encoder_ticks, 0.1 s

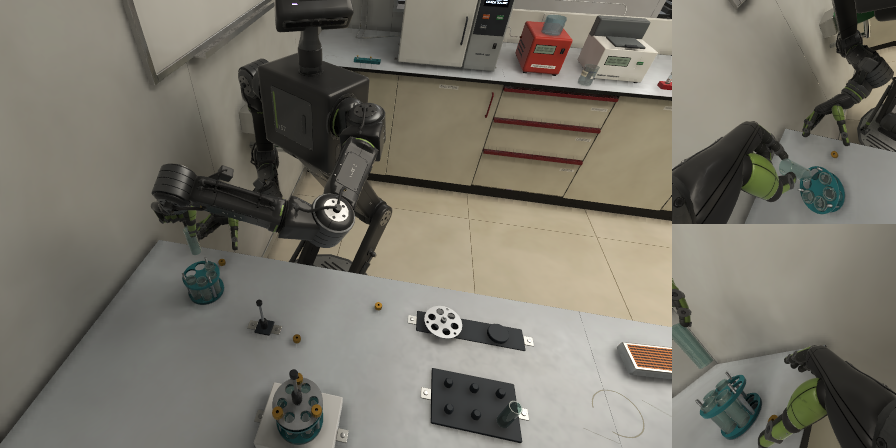R joints -5 9 -53 115 -68 -65 136, 415 -7 56, 79 48 -37, 56 -81 16, 96, tips 15 -12 123, 21 106 124, 4 106 125, -13 107 122, -28 104 102. L joints 79 29 -60 80 104 -88 -48, 496 71 219, 0 0 -100, 17 99 0, 9, tips 14 -31 124, 15 -65 125, 6 -45 63, -10 -43 56, -22 -42 51. Torso joints 450. Base. Camera 726 740 824, -54 -49 -69, -68 73 1
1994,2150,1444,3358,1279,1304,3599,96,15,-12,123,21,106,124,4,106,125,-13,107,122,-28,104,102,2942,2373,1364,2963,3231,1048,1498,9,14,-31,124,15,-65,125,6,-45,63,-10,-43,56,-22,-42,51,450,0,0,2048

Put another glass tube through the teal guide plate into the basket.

1994,2150,1444,3358,1278,1304,3599,96,15,-12,123,21,106,124,4,106,125,-13,107,122,-28,104,102,2920,2340,1356,2930,3218,1059,1448,0,15,-42,121,17,-55,122,6,-45,63,-10,-44,56,-21,-42,51,450,0,0,2048
